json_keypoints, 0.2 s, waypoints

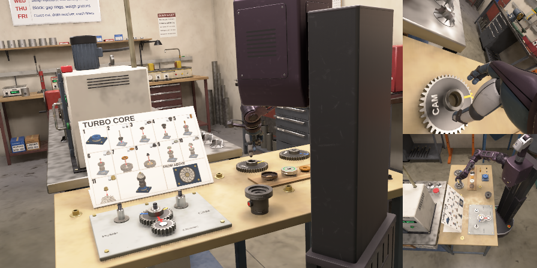R 417 -460 67, 0 0 -100, 44 -90 0, 64, tips 13 1 104, 20 77 106, 5 77 105, -8 34 55, -17 33 50. Base. Camera -336 753 475, 62 -75 -22, -78 -62 -8
{"arm": {"points": [417.0, -460.0, 187.5, 398.5, -422.1, 67.6, 435.5, -497.1, 67.3], "thumb": [12.6, 0.9, 104.2], "index": [19.7, 77.3, 105.5], "middle": [5.4, 77.0, 104.8], "ring": [-8.0, 34.2, 55.4], "little": [-17.4, 32.6, 49.7]}, "base": [0.0, 0.0, 0.000]}

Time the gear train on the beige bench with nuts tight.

{"arm": {"points": [417.3, -459.2, 186.6, 398.7, -422.0, 66.5, 435.5, -497.1, 66.6], "thumb": [12.5, 0.3, 104.2], "index": [19.8, 77.8, 104.9], "middle": [5.5, 77.4, 104.8], "ring": [-8.0, 33.9, 54.6], "little": [-18.1, 32.7, 49.0]}, "base": [-0.1, 0.0, 0.000]}
